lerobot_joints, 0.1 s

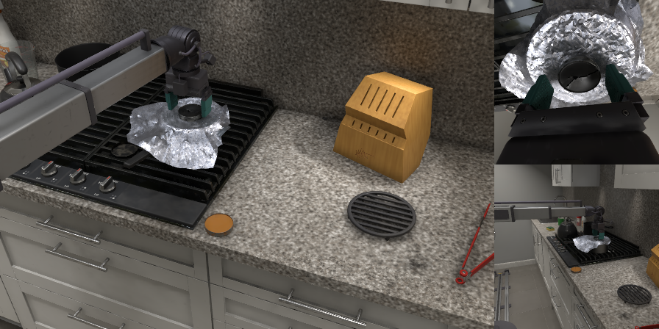R joints 10 214 214 0 -90 -10, 864 -147 147, 0 0 -100, 0 -100 0, 88. Torso joints 778. Base. Camera -204 -762 871, 74 31 -60, 38 -92 -1
{"j1.pos": 10.3, "j2.pos": 213.7, "j3.pos": 213.7, "j4.pos": 0.0, "j5.pos": -90.0, "j6.pos": -10.3, "grip.pos": 94, "t1.pos": 777.8, "forward.pos": 0.0, "left.pos": 0.0, "turn_left.pos": 0.0}

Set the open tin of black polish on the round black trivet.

{"j1.pos": 10.3, "j2.pos": 213.7, "j3.pos": 213.7, "j4.pos": 0.0, "j5.pos": -90.0, "j6.pos": -10.3, "grip.pos": 94, "t1.pos": 772.8, "forward.pos": 0.0, "left.pos": 0.0, "turn_left.pos": 0.0}
